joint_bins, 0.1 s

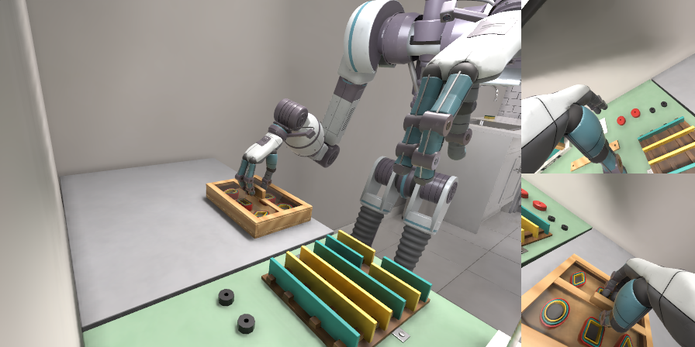R joints 1 20 -7 137 5 -85 22, 466 -225 74, 4 -2 -100, 100 -7 4, 31, tips 21 32 153, 34 83 155, 9 84 154. L joints 58 61 -36 128 52 -90 50, 598 280 333, 0 0 -100, -100 0 0, 119, tips 22 14 152, 30 -130 154, 6 -130 154. Torso joints 548. Base. Camera 991 404 416, -61 -72 -34, -78 63 7

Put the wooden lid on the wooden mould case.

131 128 129 131 129 123 128 65 128 128 128 128 128 128 128 128 128 128 128 128 128 128 128 128 255 128 128 128 128 128 128 128 128 128 128 128 128 128
